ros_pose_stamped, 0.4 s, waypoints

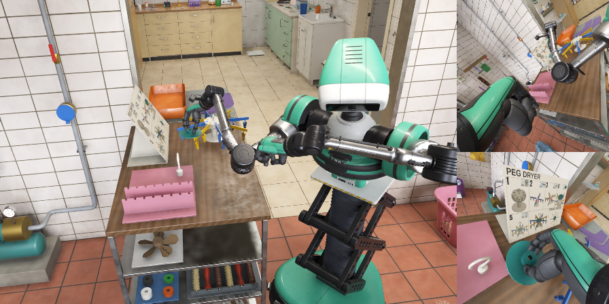R 282 -642 185, 24 -2 -97, -4 -100 1, 28, tips 15 26 124, 24 69 125, 6 68 125, -10 43 56, -22 42 51. L 453 -79 305, 0 -36 -93, -2 93 -36, 0, tips 21 -44 80, 17 -48 124, 6 -44 74, -10 -40 66, -22 -39 60. Base. Camera 1230 525 907, -62 -61 -49, -69 72 -4
right_pose: {position: {x: 0.2815, y: -0.6422, z: 0.1851}, orientation: {x: 0.993, y: -0.021, z: 0.119, w: 0.007}}
right_gripper: {position: 0.0275}
right_thumb: {thumb_x: 0.0151, thumb_y: 0.0255, thumb_z: 0.1244}
right_index: {index_x: 0.0240, index_y: 0.0686, index_z: 0.1252}
right_middle: {middle_x: 0.0061, middle_y: 0.0675, middle_z: 0.1249}
right_ring: {ring_x: -0.0105, ring_y: 0.0426, ring_z: 0.0556}
right_little: {little_x: -0.0222, little_y: 0.0418, little_z: 0.0506}
left_pose: {position: {x: 0.4527, y: -0.0791, z: 0.3053}, orientation: {x: 0.009, y: -0.983, z: 0.183, w: 0.003}}
left_gripper: {position: 0.0000}
left_thumb: {thumb_x: 0.0207, thumb_y: -0.0439, thumb_z: 0.0803}
left_index: {index_x: 0.0172, index_y: -0.0476, index_z: 0.1245}
left_middle: {middle_x: 0.0058, middle_y: -0.0437, middle_z: 0.0743}
left_ring: {ring_x: -0.0099, ring_y: -0.0400, ring_z: 0.0664}
left_little: {little_x: -0.0221, little_y: -0.0386, little_z: 0.0597}
base: {forward: 0.0000, left: 0.0000, turn_left: 0.000}

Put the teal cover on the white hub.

right_pose: {position: {x: 0.1494, y: -0.7047, z: 0.1807}, orientation: {x: 0.991, y: 0.066, z: 0.115, w: -0.008}}
right_gripper: {position: 0.0128}
right_thumb: {thumb_x: 0.0167, thumb_y: 0.0363, thumb_z: 0.1222}
right_index: {index_x: 0.0231, index_y: 0.0617, index_z: 0.1236}
right_middle: {middle_x: 0.0061, middle_y: 0.0639, middle_z: 0.1239}
right_ring: {ring_x: -0.0107, ring_y: 0.0428, ring_z: 0.0555}
right_little: {little_x: -0.0218, little_y: 0.0418, little_z: 0.0505}
left_pose: {position: {x: 0.4528, y: -0.0797, z: 0.3051}, orientation: {x: 0.009, y: -0.983, z: 0.183, w: 0.003}}
left_thumb: {thumb_x: 0.0206, thumb_y: -0.0443, thumb_z: 0.0802}
left_index: {index_x: 0.0175, index_y: -0.0483, index_z: 0.1244}
left_middle: {middle_x: 0.0059, middle_y: -0.0431, middle_z: 0.0745}
left_ring: {ring_x: -0.0099, ring_y: -0.0400, ring_z: 0.0663}
base: {forward: 0.0001, left: -0.0001, turn_left: 0.000}
